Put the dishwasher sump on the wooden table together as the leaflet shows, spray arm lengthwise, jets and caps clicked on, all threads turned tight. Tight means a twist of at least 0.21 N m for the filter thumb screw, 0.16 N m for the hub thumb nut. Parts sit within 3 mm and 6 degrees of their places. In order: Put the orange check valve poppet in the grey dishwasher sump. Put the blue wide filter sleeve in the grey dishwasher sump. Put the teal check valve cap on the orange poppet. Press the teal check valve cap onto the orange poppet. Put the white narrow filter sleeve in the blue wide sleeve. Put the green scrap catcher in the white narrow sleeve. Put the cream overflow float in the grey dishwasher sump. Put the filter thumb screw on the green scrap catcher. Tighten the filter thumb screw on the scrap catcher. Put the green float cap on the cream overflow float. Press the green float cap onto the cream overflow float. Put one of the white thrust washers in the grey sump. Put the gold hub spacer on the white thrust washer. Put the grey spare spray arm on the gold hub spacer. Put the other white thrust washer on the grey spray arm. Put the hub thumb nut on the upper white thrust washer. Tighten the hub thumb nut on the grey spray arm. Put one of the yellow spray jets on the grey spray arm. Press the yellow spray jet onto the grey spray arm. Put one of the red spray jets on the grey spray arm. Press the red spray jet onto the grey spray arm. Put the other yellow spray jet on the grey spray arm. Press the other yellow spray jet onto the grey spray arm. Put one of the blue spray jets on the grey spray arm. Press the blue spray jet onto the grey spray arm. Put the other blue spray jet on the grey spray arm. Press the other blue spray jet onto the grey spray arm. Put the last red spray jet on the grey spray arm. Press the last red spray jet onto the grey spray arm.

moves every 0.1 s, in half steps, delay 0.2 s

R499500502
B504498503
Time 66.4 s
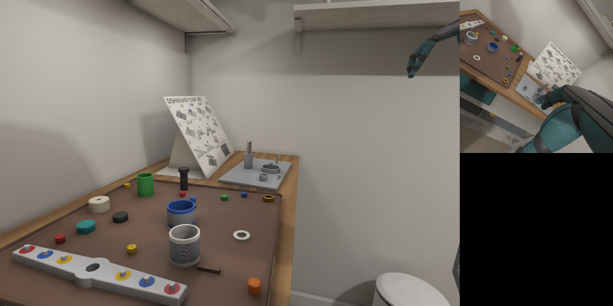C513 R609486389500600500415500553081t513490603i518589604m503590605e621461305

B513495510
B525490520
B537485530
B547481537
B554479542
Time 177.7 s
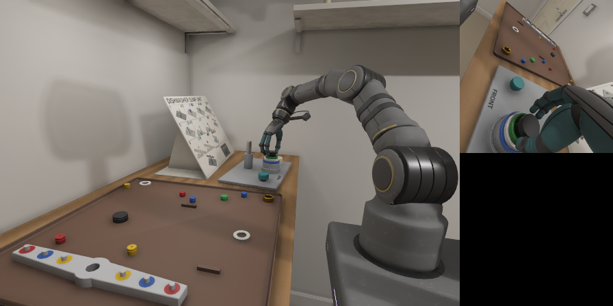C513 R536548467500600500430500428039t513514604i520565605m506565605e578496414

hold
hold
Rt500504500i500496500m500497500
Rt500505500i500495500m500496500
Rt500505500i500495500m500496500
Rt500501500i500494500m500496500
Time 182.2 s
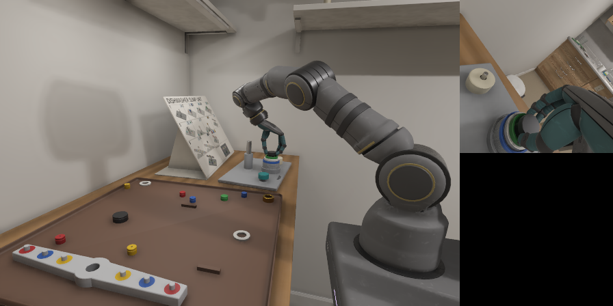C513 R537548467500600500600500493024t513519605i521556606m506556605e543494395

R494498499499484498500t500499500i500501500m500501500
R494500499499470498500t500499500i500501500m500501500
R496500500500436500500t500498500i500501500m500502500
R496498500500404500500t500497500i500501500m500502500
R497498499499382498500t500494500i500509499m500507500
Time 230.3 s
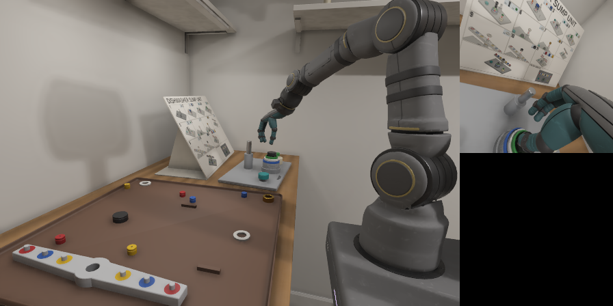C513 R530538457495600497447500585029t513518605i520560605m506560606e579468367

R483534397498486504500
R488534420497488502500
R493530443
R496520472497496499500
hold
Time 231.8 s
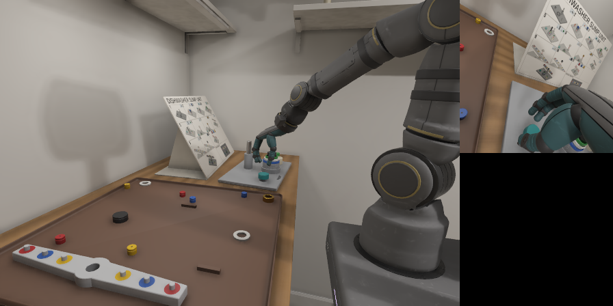C513 R525547431493600494437500578029t513518605i520560605m506560606e586468356

Rt500476499i495522499m500479466
Rt500478498i495519497m501486468
Ri495511497m501495480
Ri497505498m500500490
hold
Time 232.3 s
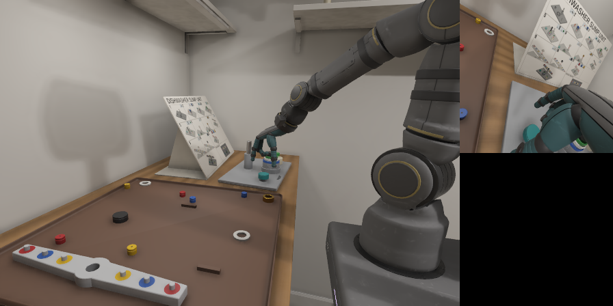C513 R525547431493600494437500578056t513493604i515586605m505536569e586468356

hold
Rm500500499
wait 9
R497500502t500503501i500498501
R482496502500496500500t500509500i500490498
R463492502499494503500t500512496i500483490
R436492503499490503500t500513489i500486487
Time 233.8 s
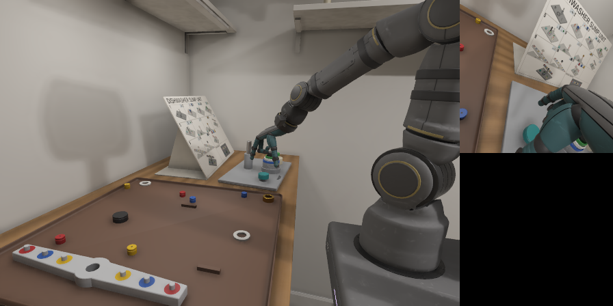C513 R524547431493600494437500578055t512493604i513585605m505537563e586468356

R415494504498488504500t500511487i500491489
R394500505497486502500t500507491
R384504504497484502500t500504495i500498499
R378508505498486504500t500502500i500498500
R377510504498488504500t500504500i500495499m500500498
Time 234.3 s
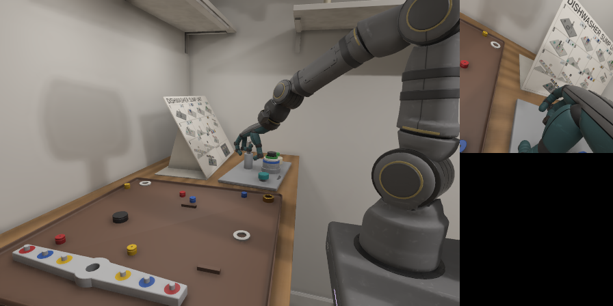C513 R508546431492599492431501572031t513509592i513568591m505537563e577468366

R377512504498490504500t500501499i500501500m500500499
R377514504498490504500i500502500m500500501
R378516505498492504500m500500501
R380518504496494505500
R380520504498494504500
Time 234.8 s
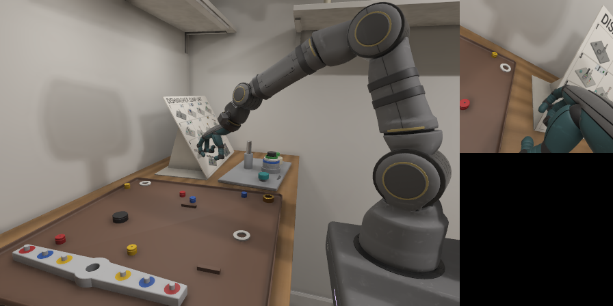C513 R479548432491599489424501565028t513511590i513567591m505537562e561474379

R380524504498494504500
R380526504499496506500
R383528505499498506500
R392534504498498504500
R408540503498498504500
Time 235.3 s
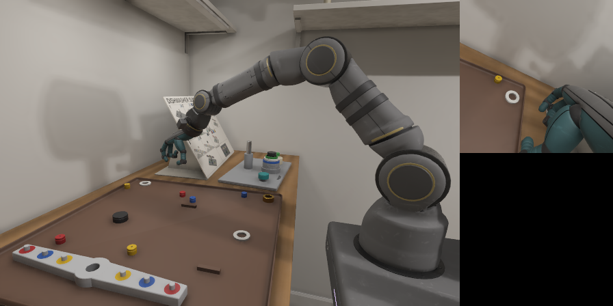C513 R452554432490598486421501562028t513511590i513568591m505537562e542489387

R438544503
R469542503
R489528502
hold
hold
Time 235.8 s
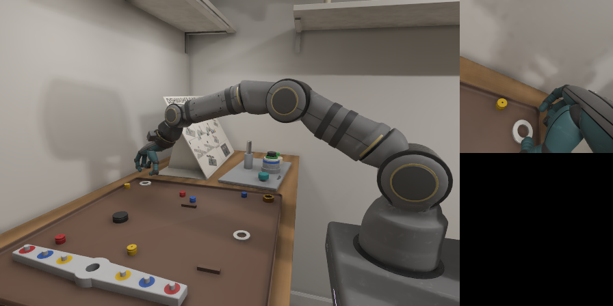C513 R436563433488598484421501561028t513511590i513568591m505537562e532504389

hold
hold
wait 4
R502506499
R503516498
R503522498
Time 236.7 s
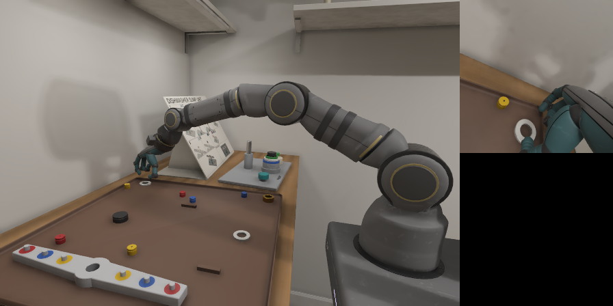C513 R436564433488598484421500561028t513511590i513568591m505537562e532504389

R502520499
R500518500
R500514500
R500510500
hold
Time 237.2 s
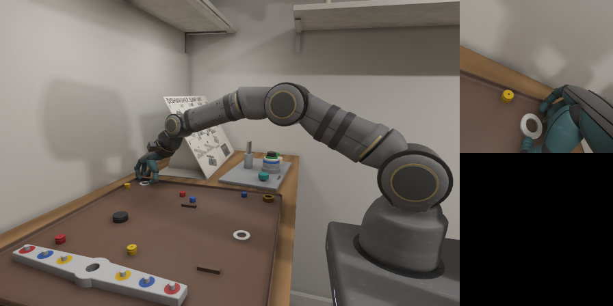C513 R436569432488598484421500561028t513511590i513568591m505537562e531505390

R500502500
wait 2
Rt501505500i501495500
hold
Ri500495500
Rt500502500i500495500
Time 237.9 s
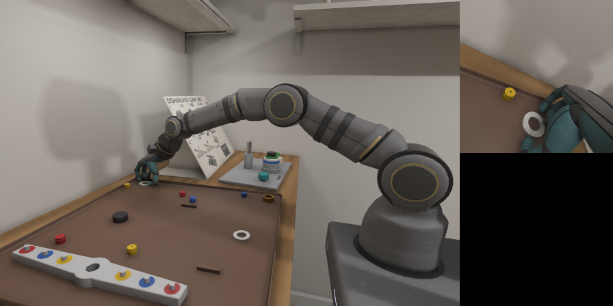C513 R436569432488598484421500561025t513514590i514565591m505537562e531505390

Ri500495500
Rt500501500i500495500
Rt500502500i500496500
Rt500499500i500499500
Rt500502499i500498499m500500498
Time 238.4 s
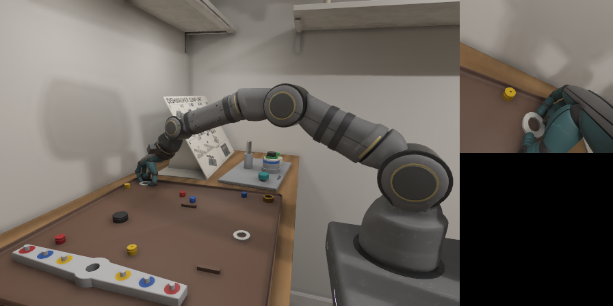C513 R436569432488598484421500561018t514517591i514558591m505537562e531505390

Rt500503499m500500497
Rt500505499i500496499
Rm500500497
Rt500503499i501495499
Rm500500497
hold
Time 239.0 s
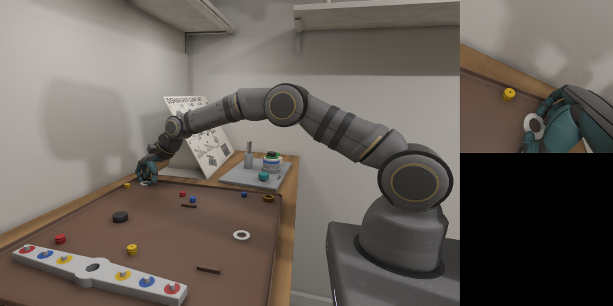C513 R436569432488598484421500561017t514518591i514559591m505537559e531505390

hold
R500494500m500500498
R500486500
R500480500
R501476502
R501472502
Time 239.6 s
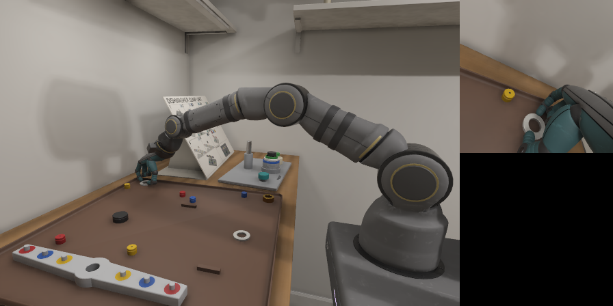C513 R436568432488598484421500561017t514518591i514559592m505537555e532504389

R503466501
R515458498
R533450496
R563446496498498501500
R589448496
